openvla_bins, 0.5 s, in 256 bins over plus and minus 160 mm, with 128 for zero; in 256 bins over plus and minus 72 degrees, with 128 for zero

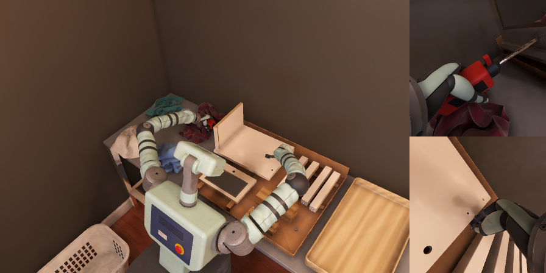R 423 142 1693, 10 72 69, 49 -64 60, 0, tips 12 35 104, 19 42 105, 4 41 105. L 36 -59 1951, 40 69 61, -61 69 -38, 17, tips 10 -17 107, 18 -51 100, 4 -41 98. Base. Camera 1373, -9 -72 -69

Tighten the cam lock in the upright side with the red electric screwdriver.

128 128 128 128 127 129 0 128 128 128 128 128 128 128 128 128 130 128 127 128 128 128 4 128 128 128 128 128 128 128 128 128 128 128 128
